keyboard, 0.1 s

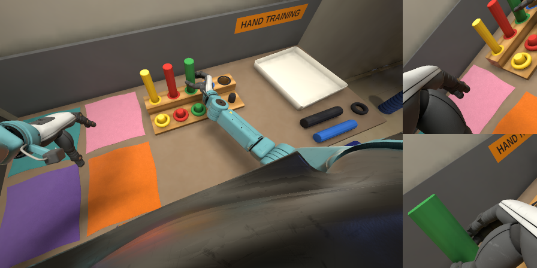R -45 483 550, -82 21 53, 55 0 84, 34, tips 16 21 124, 22 70 126, 4 70 126. L -315 377 185, 0 100 0, 12 0 -99, 96, tips 15 12 123, 21 -106 124, 4 -106 125. Base. Head -22 61. Camera 1409, 0 87 49, 100 0 0

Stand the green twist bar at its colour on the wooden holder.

R> z4 thumb 0 -2 0 index 0 2 0 middle 0 2 0
